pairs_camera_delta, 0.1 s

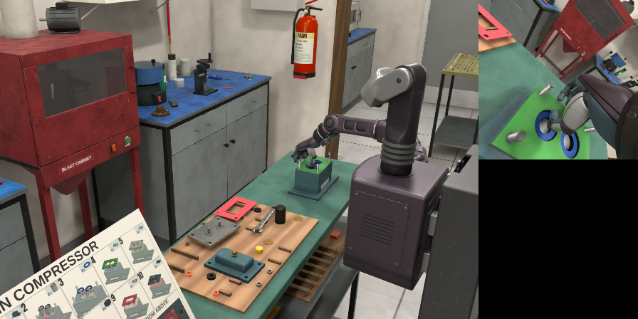R 230 21 1702, -3 92 40, -88 -22 43, 11, tips 14 22 91, 15 54 92, 5 37 56, -8 35 49, -18 34 45. Base. Camera 775, 0 -92 -39

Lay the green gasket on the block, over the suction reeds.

position x=+0 y=+0 z=+0 grip=+2 thumb thumb_x=+0 thumb_y=-3 thumb_z=+0 index index_x=-1 index_y=+2 index_z=+0 middle middle_x=+0 middle_y=-1 middle_z=+1 ring ring_x=+0 ring_y=-1 ring_z=+1 little little_x=+0 little_y=+0 little_z=+0
